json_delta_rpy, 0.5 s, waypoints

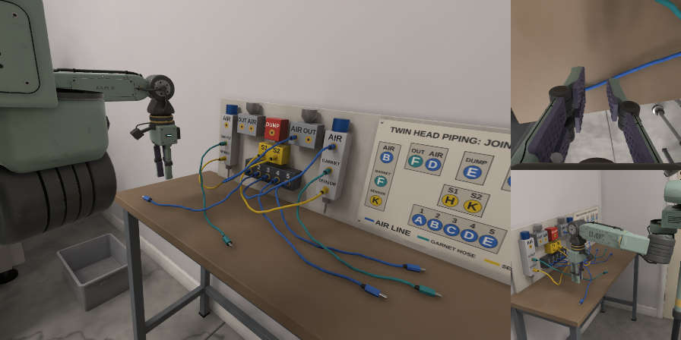R 562 295 104, 6 -1 -100, -18 -98 0, 23. Base. Camera 166 -353 353, 76 58 -29, 63 -77 8

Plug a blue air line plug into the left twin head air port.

{"arm": {"position": {"x": -7.1, "y": 21.0, "z": -0.8}, "rotation": {"roll": 0.0, "pitch": -1.2, "yaw": 38.9}}, "base": {"forward": 0.0, "left": -0.1, "turn_left": 0.0}}
